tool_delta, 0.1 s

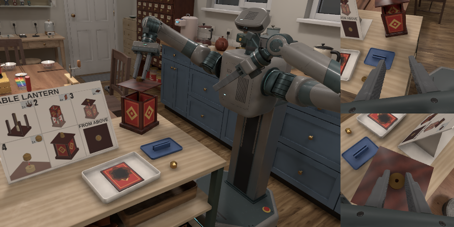R -128 367 1200, -18 81 -55, -95 0 32, 32. L 207 321 978, -60 69 40, 56 0 83, 50. Base. Camera 626, 2 42 91, 100 -4 0

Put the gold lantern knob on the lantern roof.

R499501504500500500490 L500500500 B500500500
